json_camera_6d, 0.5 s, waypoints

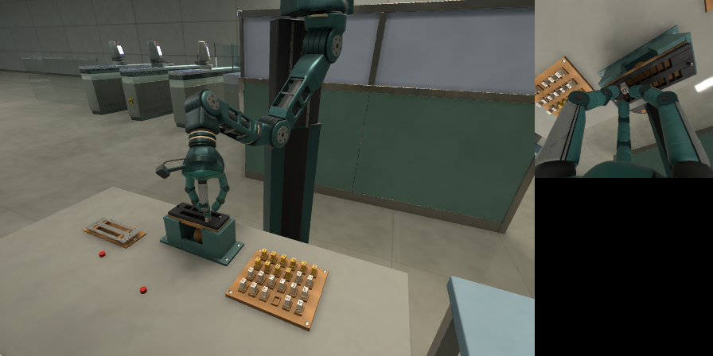R -147 73 648, -2 90 43, -10 -43 90, 19, tips 0 -17 153, 15 9 153, -16 9 153. Base. Camera 486, 2 -90 -43
{"arm": {"position": [-0.147, 0.073, 0.648], "rotation": [-0.995, 0.026, -0.094, -0.096, -0.433, 0.896], "gripper": 0.019, "thumb": [0.000, -0.017, 0.153], "index": [0.015, 0.009, 0.153], "middle": [-0.016, 0.009, 0.153]}, "base": [0.000, 0.000, 0.000]}

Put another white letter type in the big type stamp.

{"arm": {"position": [-0.087, 0.121, 0.581], "rotation": [-0.994, -0.001, -0.106, -0.095, -0.447, 0.890], "gripper": 0.019, "thumb": [0.000, -0.017, 0.153], "index": [0.015, 0.009, 0.153], "middle": [-0.016, 0.009, 0.153]}, "base": [0.000, 0.000, 0.000]}
